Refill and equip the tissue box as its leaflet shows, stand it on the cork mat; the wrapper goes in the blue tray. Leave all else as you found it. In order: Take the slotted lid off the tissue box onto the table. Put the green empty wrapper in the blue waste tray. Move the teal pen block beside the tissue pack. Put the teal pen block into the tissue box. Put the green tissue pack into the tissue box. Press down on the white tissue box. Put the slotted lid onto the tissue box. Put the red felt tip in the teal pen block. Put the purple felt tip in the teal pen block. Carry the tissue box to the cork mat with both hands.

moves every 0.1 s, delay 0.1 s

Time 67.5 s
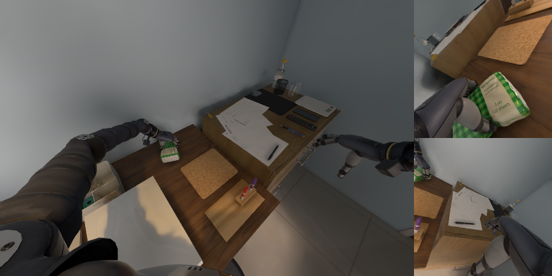C545 R602594319496598517478482596096t515488623i521606624m504606625r487607622l472604602e636552213 L443663388500600500403500477068t516499625i520416625m504417625r488415622l472410609e409579317 E512546

L500500499t499497500
Lt499496500m500501500
L499501499t499496500i501502500m500501500r500501500
Lt499496500
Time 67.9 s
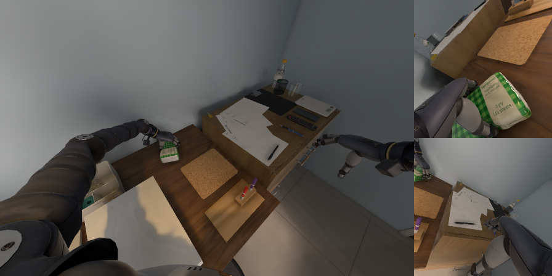C545 R602594319496598517478482596096t515488623i521606624m504606625r487607622l472604602e636552213 L443663388500600500403500477074t516504624i521415625m504416625r488413622l472410609e409579317 E512546

Lt499496501m500501500r500501500
Li500502500m500501500r500501500
L500499500t499496501r500500499
L500492500r500501500
L500482500i500502500r500501500
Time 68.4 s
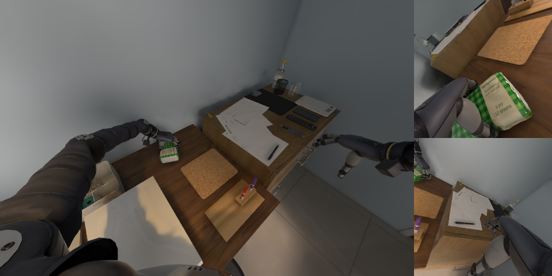C545 R602594319496598517478482596096t515488623i521606624m504606625r487607622l472604602e636552213 L443662388500600500403500477077t516506624i521414625m504415625r487412621l472410609e408578317 E512546

L500471499e483479498
L502464498e482474498
L508459496500497500500r500501500e480471497
L516457493499492501500
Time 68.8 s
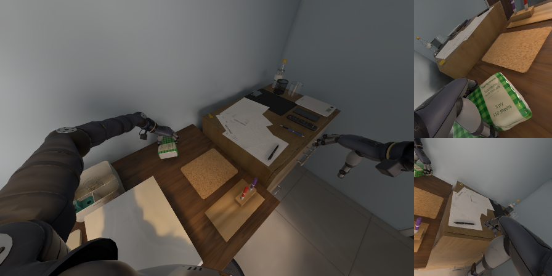C545 R602594319496598517478482596096t515488623i521606624m504606625r487607622l472604602e637552213 L444648387500600500403500475077t516506624i521414625m504415625r487412621l472410609e400568315 E512546

L521456490499490501500
L524455489499489501500
L524456489499489501500
Re500499500 L524457490499489501500e494467496
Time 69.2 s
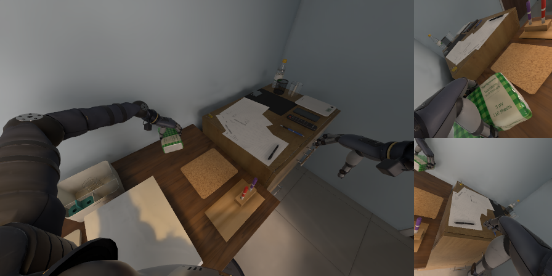C545 R602594319496598517478482596096t515488623i521606624m504606625r487607622l472604602e636552213 L454629383498600499408498460077t516506624i521414625m504415625r487412621l472410609e393554312 E512546

L517469493499492501500e498475498
L508486497e499489498
Le500497499
L499501500
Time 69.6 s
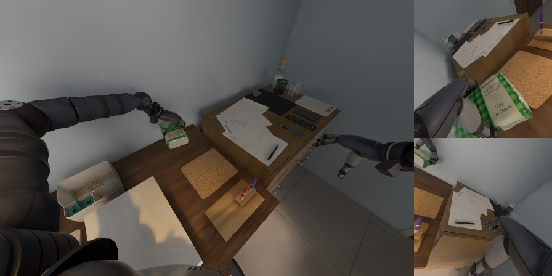C545 R602594319496598517478482596096t515488623i521606624m504606625r487607622l472604602e636552213 L458621381497600498411496454077t516506624i521414625m504415625r487412621l472410609e393547312 E512546

hold
hold
B500500501
B500500506
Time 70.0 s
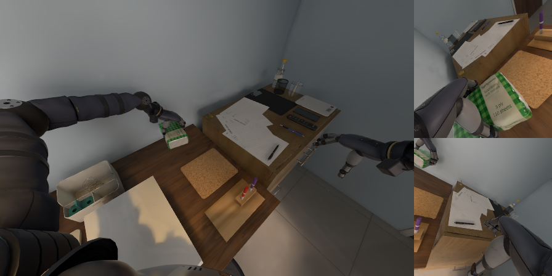C545 R602594319496598517478482596096t515488623i521606624m504606625r487607622l472604602e636552213 L458621381497600498411496454077t516506624i521414625m504415625r487412621l472410609e393547312 E512546

B500500516
B500500528
R498500501 L498499500 B500500538
B500500547
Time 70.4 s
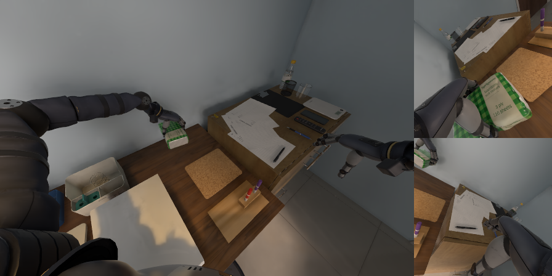C545 R601594319496598517478482596096t515488623i521606624m504606625r487607622l472604602e636552213 L458621381497600498411496454077t516506624i521414625m504415625r487412621l472410609e393547312 E512546

B500500556
L499500499 B500500563
R499499500 B500500569
B500500573
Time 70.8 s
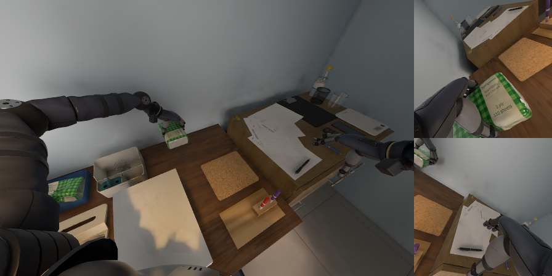C545 R601594320496598517478482596096t515488623i521606624m504606625r487607622l472604602e636552213 L457621381497600498411496454077t516506624i521414625m504415625r487412621l472410609e393547312 E512546

L499499500 B500500577
B500500580
B500500581
B500500580
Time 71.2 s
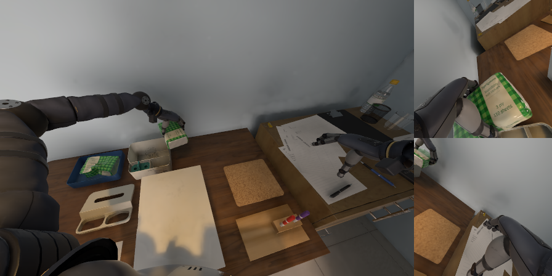C545 R601594320496598517478482596096t515488623i521606624m504606625r487607622l472604602e636552213 L457621381497600498411496454077t516506624i521414625m504415625r487412621l472410609e393547311 E512546

B500500578
B500500575
B500500570
B500500564
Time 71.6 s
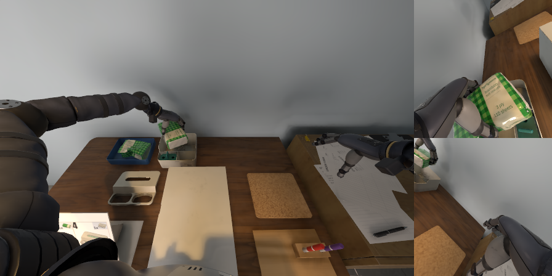C545 R601594320496598517478482596096t515488623i521606624m504606625r487607622l472604602e637552213 L457621381497600498411496454077t516506624i521414625m504415625r487412621l472410609e393547311 E512546

B500500557
B500500549
R501500499 B500500539
L502499500 B500500529
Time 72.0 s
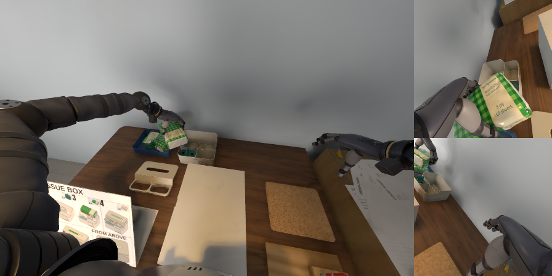C545 R601593320496598517478482596096t515488623i521606624m504606625r487607622l472604602e637552213 L457621381497600498411497454077t516506624i521414625m504415625r487412621l472410609e393547311 E512546

B500500519
R501500499 B500500509
R502500498 L502499500
R501500499
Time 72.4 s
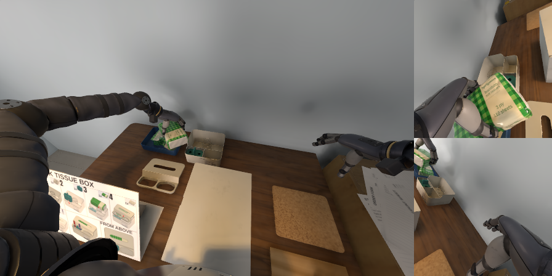C545 R602593319496598517478482596096t515488623i521606624m504606625r487607622l472604602e637552213 L458621381497600498411496454077t516506624i521414625m504415625r487412621l472410609e393547312 E512546

hold
L499500500
hold
hold
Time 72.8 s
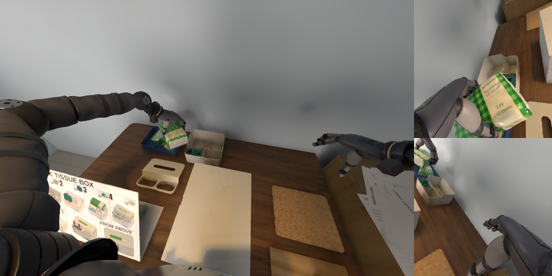C545 R602594319496598517478482596096t515488623i521606624m504606625r487607622l472604602e636552213 L458621381497600498411496454077t516506624i521414625m504415625r487412621l472410609e393547312 E512546

hold
E494500
E474503
E445507
E423510
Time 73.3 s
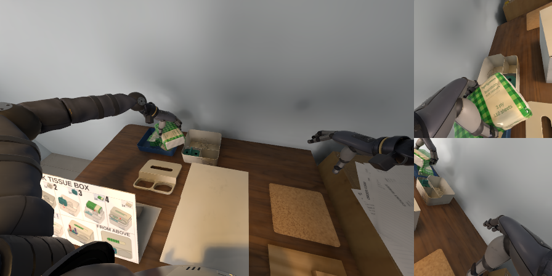C546 R593593328494598517469482594096t515488623i521606624m504606625r487607622l472604602e638552225 L445621377497600498416496446077t516506624i521414625m504415625r487412621l472410609e386547302 E506546

E420510
E440508
hold
hold
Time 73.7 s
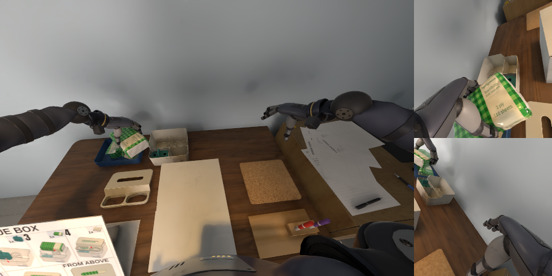C548 R562593352490598515444482581096t515488623i521606624m504606625r487607622l472604602e634551265 L406620356498600497434496425077t516506624i521414625m504415625r487412621l472410609e371547268 E490549

hold
hold
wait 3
L511501507501493499500
L521503514503485499500
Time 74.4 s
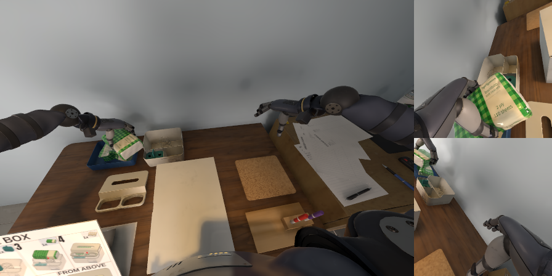C548 R560593353490598514443482580096t515488623i521606624m504606625r487607622l472604602e633551267 L404620355498600497436497423077t516506624i521414625m504415625r487412621l472410609e371546267 E489549

L526504518503482499500
L526505518503482498500
L525505517504482498500e514491519
L524504516504482499500e513500518
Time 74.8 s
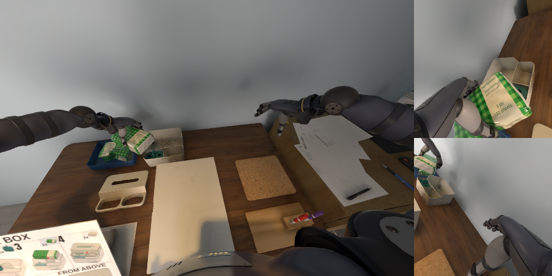C548 R560593353490598514443482580096t515488623i521606624m504606625r487607622l472604602e633551267 L415622363500600501458501409077t516506624i521414625m504415625r487412621l472410609e376541275 E489549

L525504516503482499500e511511516
L525504517504482499500e512515517
L525504518504482499500
L525504518505482499500
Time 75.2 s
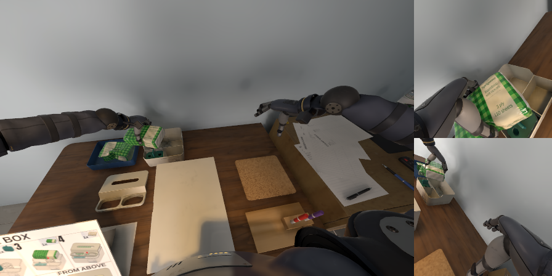C548 R560593353490598514443482580096t515488623i521606624m504606625r487607622l472604602e633551267 L426624370501600507483507402077t516506624i521414625m504415625r487412621l472410609e382546282 E489549

L525504518505482500500
L524505517504482500500
L520510513503485500500
L514515509502490500500
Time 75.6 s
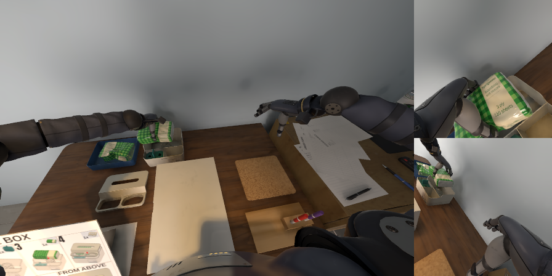C548 R560593353490598514443482580096t515488623i521606624m504606625r487607622l472604602e633551267 L436627378499599512509513401077t516506624i521414625m504415625r487412621l472410609e391553291 E489549

L507511505501495500500
hold
hold
hold
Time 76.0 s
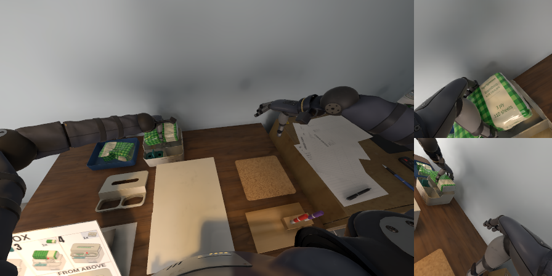C548 R560593353490598514443482580096t515488623i521606624m504606625r487607622l472604602e633551267 L439631380498599513516514402077t516506624i521414625m504415625r487412621l472410609e394556293 E489549

hold
hold
L498507499504502501500
L497514498507503501500e495511495
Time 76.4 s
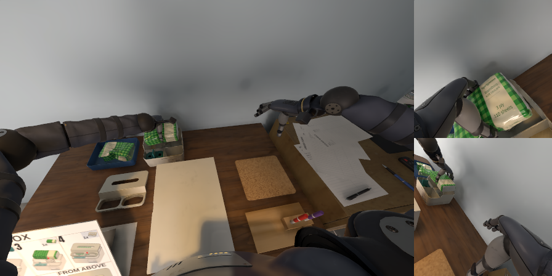C548 R560593353490598514443482580096t515488623i521606624m504606625r487607622l472604602e633551267 L439631380497599516515516402077t516506624i521414625m504415625r487412621l472410609e393557292 E489549

L498517497505502501500e498512497
L499515499e501511499
L500515500501500500500e503510501
L500514500e503508501
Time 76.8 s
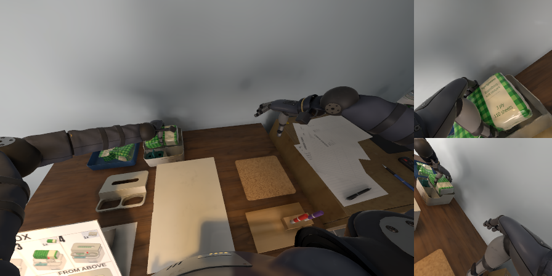C548 R560593353490598514443482580096t515488623i521606624m504606625r487607622l472604602e633551267 L438639380497598521513521403077t516506624i521414625m504415625r487412621l472410609e393562292 E489549

L500509499
hold
hold
hold
Li500502500m500501500r500500501
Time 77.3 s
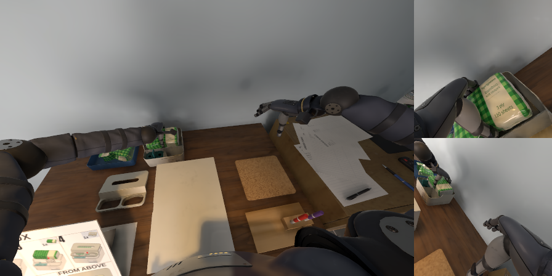C548 R560593353490598514443482580096t515488623i521606624m504606625r487607622l472604602e633551267 L438641379497598521513521403077t516506624i521414625m504415625r487412621l472410609e393563292 E489549

L501499499t499498501i500497501m500496500r500496501l500497499
L500498499t499502501i500488501m500487501r500489501l500491496
L500497498t500504500i500486500m500482500r500488500l500488494
Lt500504499i500490499m500484499r501488499l500490495
L500498499i500490497m500491498r500492499l500493497
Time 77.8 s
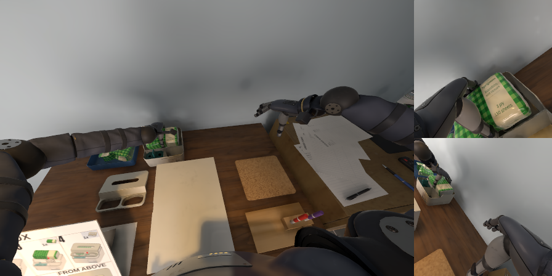C548 R560593353490598514443482580096t515488623i521606624m504606625r487607622l472604602e633551267 L438640379497598521513521403096t515511623i521400626m504400626r487400622l473402606e393563292 E489549

L500498499m500495499l499495498
L500498499i500497499r500499500
L500498498
Lt500499500i500502501m500501500
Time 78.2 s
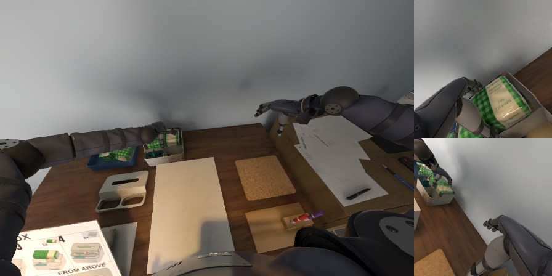C548 R560593353490598514443482580096t515488623i521606624m504606625r487607622l472604602e633551267 L438640378497598521513521403096t515512623i521393624m504394625r487394622l472397603e393562291 E489549

L500499499
hold
hold
hold
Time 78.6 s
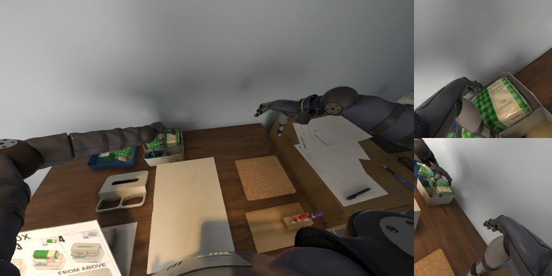C548 R560593353490598514443482580096t515488623i521606624m504606625r487607622l472604602e633551267 L438639378497598521513521403096t515511623i521395624m504394625r488394622l472398603e392562291 E489549

hold
hold
hold
hold
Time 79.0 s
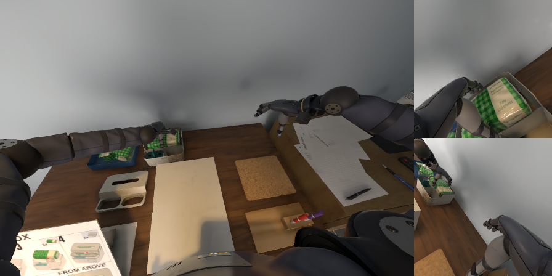C548 R560593353490598514443482580096t515488623i521606624m504606625r487607622l472604602e633551267 L438639378497598521513521403096t515511623i521395624m504395625r488394622l472398603e392562291 E489549

hold
hold
hold
hold
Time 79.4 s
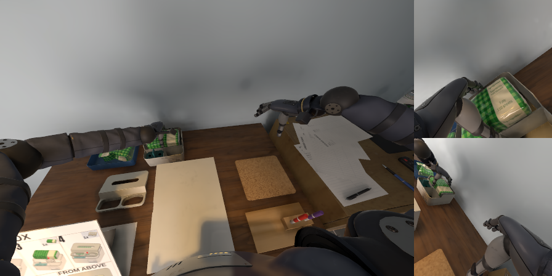C548 R560593353490598514443482580096t515488623i521606624m504606625r487607622l472604602e633551267 L439639378497598521513521403096t515511623i521395624m504395625r488394622l472397603e392562291 E489549

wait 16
L500498500
L500490500
L500478501
L499464501e494478498
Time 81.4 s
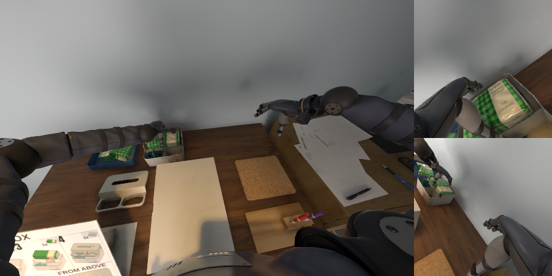C548 R560593353490598514443482580096t515488623i521606624m504606625r487607622l472604602e633551267 L439635378497598521513521403096t515511623i521395625m504395625r488394622l472397603e391560291 E489549

L499458501e494471498
L500471500e496480498
Le499494499
L500499500
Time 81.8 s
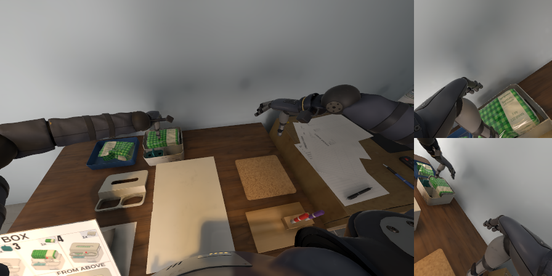C548 R560592353490598514443482580096t515488623i521606624m504606625r487607622l472604602e633551267 L438622379497598521513521403096t515511623i521395625m504395625r488394622l472397603e390551290 E489549

hold
hold
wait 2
Lr500501500
L500500500t500501500i501500500m501500500r500519501l501505502
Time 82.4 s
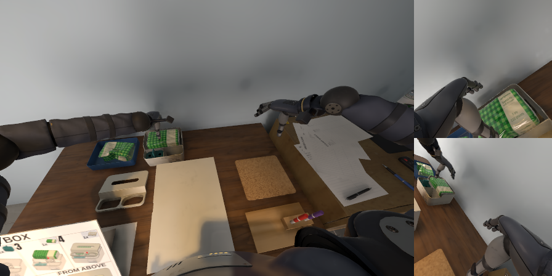C548 R560593353490598514443482580096t515488623i521606624m504606625r487607622l472604602e633551267 L438623379497598521513521403096t515511623i521395625m504395625r488394622l472397603e390552290 E489549

Li502499500m502499500r500548489l502530505
Lt500501500i502499500r502562460l506558488
Li502499500r503543449l506557460
Lr502518460l506531454
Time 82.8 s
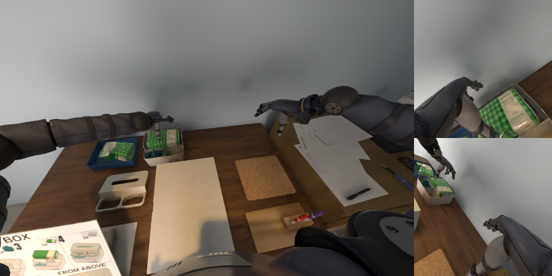C548 R560593353490598514443482580096t515488623i521606624m504606625r487607622l472604602e633551267 L438623379497598521513521403096t515512623i523394624m506394625r489458587l478456592e390552290 E489549

Lr501502483
Ll499497490
Lr500500498l500499496
Lr500499496l500499497
Lt500496501i500504501m501502500
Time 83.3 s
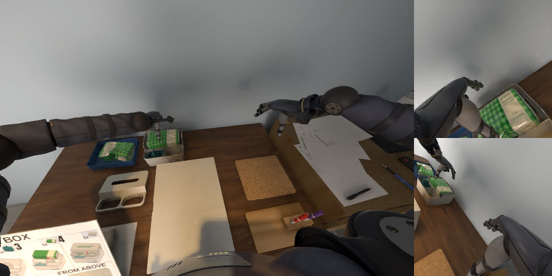C548 R560593353490598514443482580096t515488623i521606624m504606625r487607622l472604602e633551267 L438623379497598521513521403096t515512623i524394624m506394625r490460569l479461562e390552290 E489549

L498501491500505499500t500485501i500513501m501511500
L496503480500513498500t500484501i500514501m500513500
L493504473501518497500t500487500i500512500m500513500
L493504471501519496500t500488500i500511500m500513500
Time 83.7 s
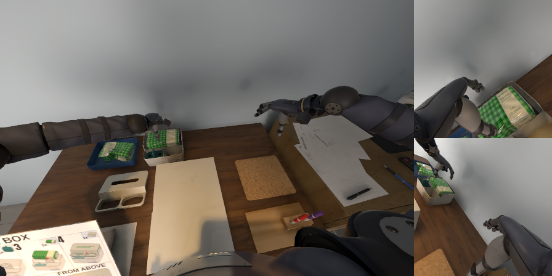C548 R560593353490598514443482580096t515488623i521606624m504606625r487607622l472604602e633551267 L437624373501598521501521402076t515498624i524408626m506405625r490459566l478461560e382552283 E489549

L494504471501518496500t500485500i500511500m500512500
L494504473501518497500t500484500i500511500m500512500
Re501500500 L494505473501519497500t500488500i500511500m500512500e484490478
L494505472501519497500t500491500i500512500m500512500e488485481
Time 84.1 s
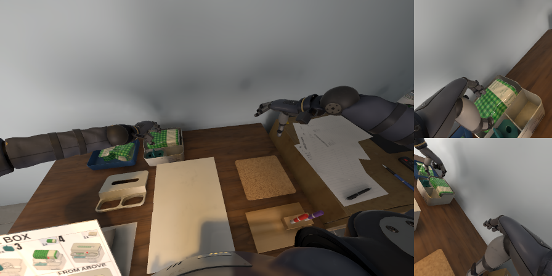C548 R560593353490598514443482580096t515488623i521606624m504606625r487607622l472604602e633551267 L435626361512597521476523406046t515481624i524421626m506420625r490459566l478461560e374550272 E489549

L493505472501519497500t500499500i500506500m500510500
L492505472500519497500t500498500i500506500m500505500
L491505473500518496500i500502500m500501500
L489507473501518497500t501491498i499506499m500502499r500500499l500500498
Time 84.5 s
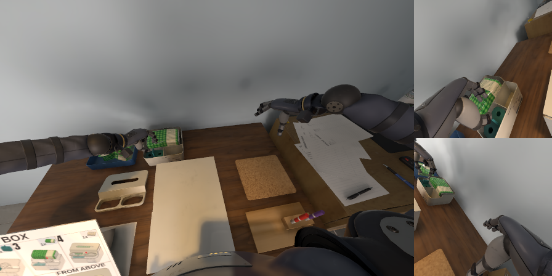C548 R560592353490598514443482580096t515488623i521606624m504606625r487607622l472604602e633551267 L433627349522596518451527417031t515477624i524431626m506431625r490459566l478461560e371541268 E489549

L488508473501518497500t500500499i500501500m500501500r500501500l501500500e499488496
L487509472500519497500t500493499i500504499m500504499r500500499l500500499e495500492
L485510472497518499500t500503501i500499500m500499501r500500501l500500501e493506489
L484512471494517503500t500496500i500502500m500502500r500500499l500500499e495503491
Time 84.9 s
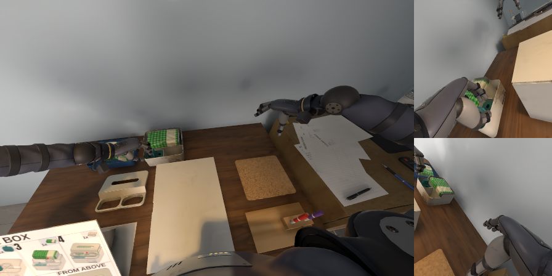C548 R560593353490598514443482580096t515488623i521606624m504606625r487607622l472604602e633551267 L428631337530595512432530433023t515471623i524435625m506433624r490460565l479461559e369541264 E489549

L483512472493517506500t500503501i500497501m500499501r500500501l500500501e497501494
L481513473492517506500i500498500e498501496
L478515472492516506500e499504499
L476516472492516506500e499505499
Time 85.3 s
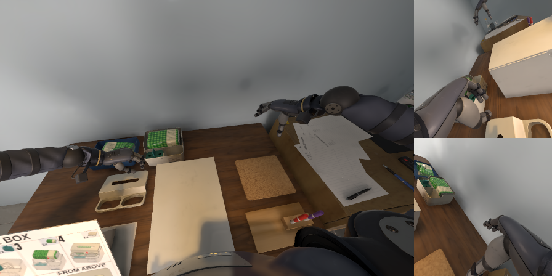C548 R560593353490598514443482580096t515488623i521606624m504606625r487607622l472604602e633551267 L419637324524597496415518450026t515473624i524433625m506432625r490460566l478461560e368542261 E489549

L476516471492516506500e498509498
L476516472493517506500e497513496
L475516471493517506500e496516494
L475517471493516506500e496518494
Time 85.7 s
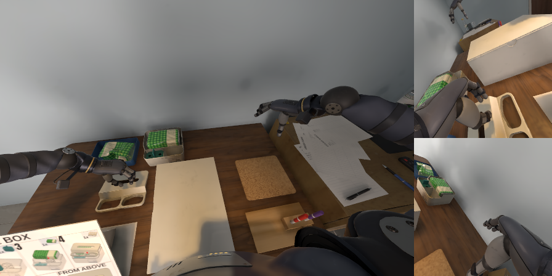C548 R560593353490598514443482580096t515488623i521606624m504606625r487607622l472604602e633551267 L408644311512597481404506471027t515474624i523432625m506432625r490460566l478461560e367547259 E489549

L483512480495511504500e498512497
L493505492497505502500e499505498
L499500499e501500501
hold
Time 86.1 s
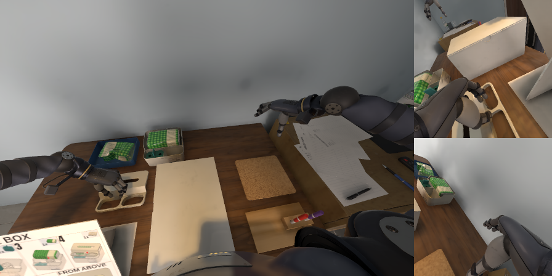C548 R560593353490598514443482580096t515488623i521606624m504606625r487607622l472604602e633551267 L402648303504596474401500484027t515474624i523432625m506432625r490460566l478461560e366550258 E489549

hold
Re500500501 L501511498e500509500
L501522496500500499500e501518501
L501525494e500521498
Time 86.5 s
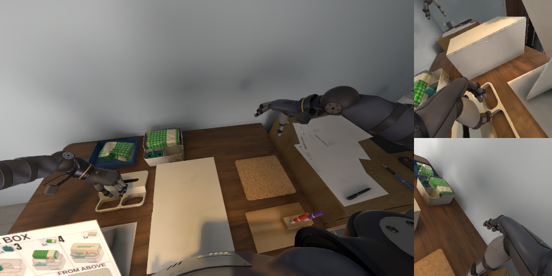C548 R560593353490598514443482580096t515488623i521606624m504606625r487607622l472604602e633551267 L402651303504596473401500484027t515474624i523432625m506432625r490460566l478461560e366554259 E489549

L502523495e501519499
L501521494e500518496
L501519495e501516497
L500513496
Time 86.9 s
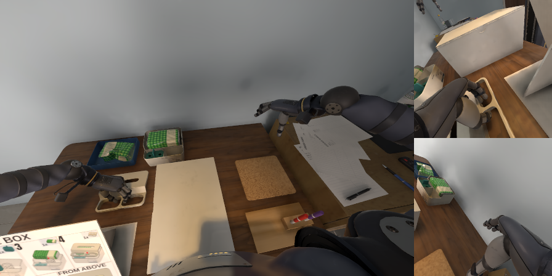C548 R560592353490598514443482580096t515488623i521606624m504606625r487607622l472604602e633551267 L403660300505596473401500484027t515474624i523432625m506432625r490460566l478461560e367562257 E489549

hold
hold
hold
hold
hold
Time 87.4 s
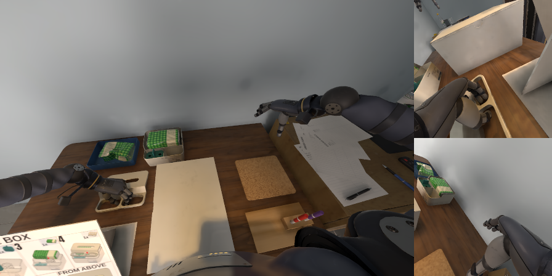C548 R560593353490598514443482580096t515488623i521606624m504606625r487607622l472604602e633551267 L403663300505596473401501484027t515474624i523432625m506432625r490460566l478461560e367563257 E489549

hold
L500499500
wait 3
Lt500495500i500504500m500505500
hold
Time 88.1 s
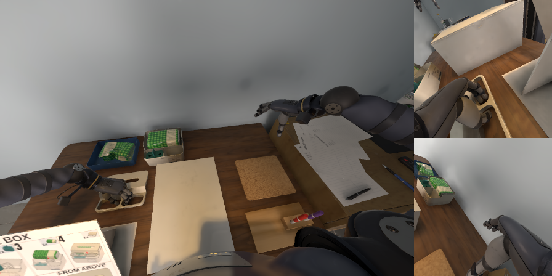C548 R560593353490598514443482580096t515488623i521606624m504606625r487607622l472604602e633551267 L403663300505596473401501484025t515473624i523433625m506433626r490460566l478461560e367562257 E489549

Lt500495500i500504500m500506500
Lt500496500i500504500m500506500
Lt500496500i500504500m500506500
Lt500496500i500504500m500505500
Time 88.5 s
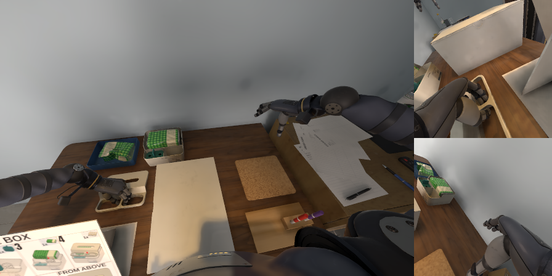C548 R560593353490598514443482580096t515488623i521606624m504606625r487607622l472604602e633551267 L403663300505596473401501484012t515467624i524438625m506441626r490460566l478461560e367562257 E489549

Lt500496500i500504500
Lt500496500i500504500
Lt500494498i500502499m500504498r500500499l501500499
Lt501483493i499506497m499510495r500500497l501500497
